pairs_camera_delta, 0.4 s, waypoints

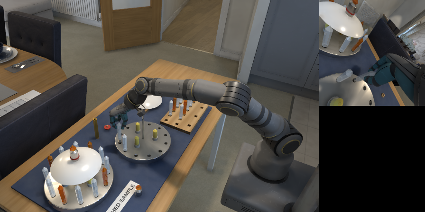R -161 83 1009, -4 81 59, -100 -5 1, 5, tips 13 26 105, 13 51 105, 5 37 53. Base. Camera 1607, 4 -81 -59

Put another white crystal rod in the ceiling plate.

position x=+0 y=+7 z=+6 rotation rx=+0.2 ry=+0.1 rz=+0.2 grip=-5 thumb thumb_x=+1 thumb_y=+10 thumb_z=-3 index index_x=+2 index_y=-8 index_z=-3 middle middle_x=+0 middle_y=+0 middle_z=+0 | base forward=+0 left=+0 turn_left=+0.0
